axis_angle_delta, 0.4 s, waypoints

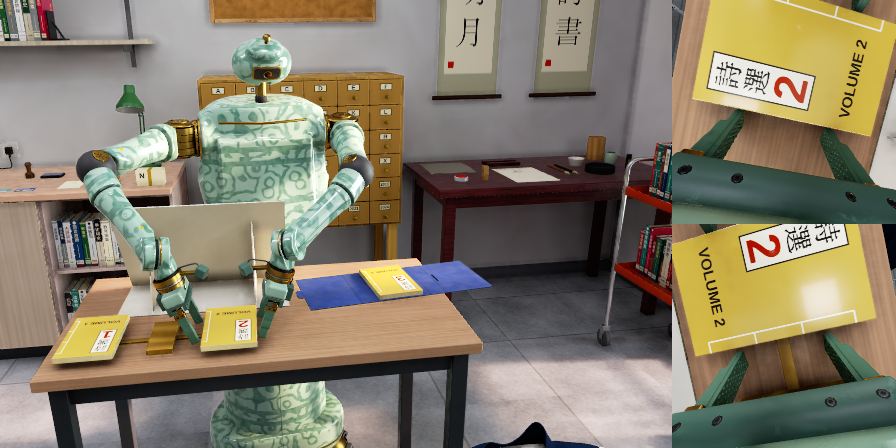R 506 -225 24, 2 36 -93, 100 -8 -1, 91. L 518 -67 26, -3 -34 -94, -100 8 1, 91. Base. Camera 1782 -158 672, -93 20 -30, 22 98 -1

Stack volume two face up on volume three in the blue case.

right position: 0.0 0.6 -0.9; rotation: -0.95 -0.27 -0.14 0.2
left position: -0.1 -0.7 -0.9; rotation: -0.54 -0.73 0.42 0.2
base: 0.0 0.0 0.0
